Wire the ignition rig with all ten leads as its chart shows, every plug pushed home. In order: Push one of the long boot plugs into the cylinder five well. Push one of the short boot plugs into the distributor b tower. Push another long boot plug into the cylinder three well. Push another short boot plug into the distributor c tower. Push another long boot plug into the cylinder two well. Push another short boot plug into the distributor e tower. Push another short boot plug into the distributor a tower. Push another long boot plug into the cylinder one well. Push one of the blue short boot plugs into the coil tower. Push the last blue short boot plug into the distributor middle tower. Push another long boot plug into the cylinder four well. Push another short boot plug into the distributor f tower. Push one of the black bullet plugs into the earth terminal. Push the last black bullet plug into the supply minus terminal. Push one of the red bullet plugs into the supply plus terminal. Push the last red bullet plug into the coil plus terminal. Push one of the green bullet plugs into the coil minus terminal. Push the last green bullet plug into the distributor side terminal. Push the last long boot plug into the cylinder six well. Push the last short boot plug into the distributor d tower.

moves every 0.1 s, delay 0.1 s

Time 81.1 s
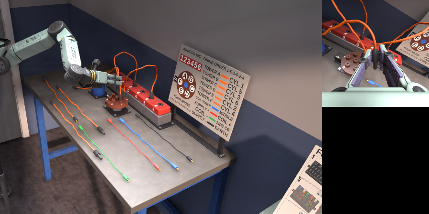C530 R457678623569527568572467439018e381637661

R491504524530508499500e499499515
R490504522525512505500e500503533
R484507529516511506500e498506549
R478510542509507504500e494508558
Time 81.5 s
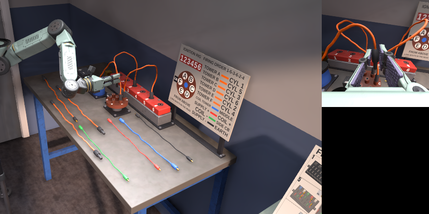C530 R452680632578501563563495422018e380637673

R474514552503503502500e489508557
R476518557
R491521558e485512550
R509521557e486519548
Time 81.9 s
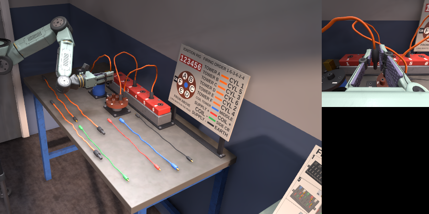C530 R442686654581500558558500419018e374640696

R529515548e489524542
R540507540e492520529
R539502530e495520521
R530501520e497518515
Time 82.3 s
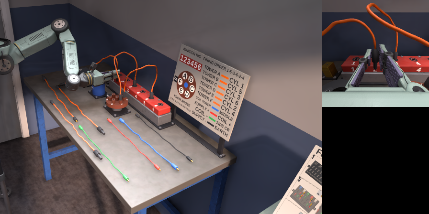C530 R454691673580500560560500420018e370649709

R520500514e498510508
R512500508
R508500504
R506500504
